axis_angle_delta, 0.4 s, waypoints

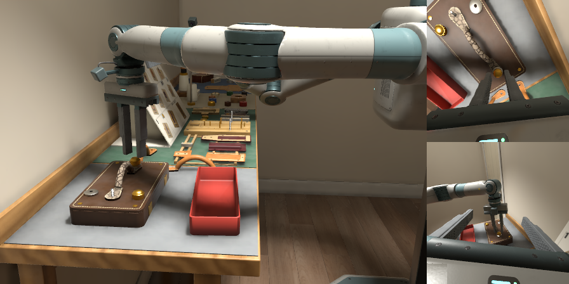R 711 -16 282, 24 97 -7, 93 -25 -26, 128. L 754 222 84, 0 0 -100, 90 -43 0, 34. Base. Camera 456 1162 398, 11 -95 -29, -99 -11 0

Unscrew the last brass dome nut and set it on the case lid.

right position: 0.0 0.0 0.0
left position: 0.0 0.0 -2.0; rotation: 0.00 0.01 -1.00 15.4
base: 0.0 0.0 0.0
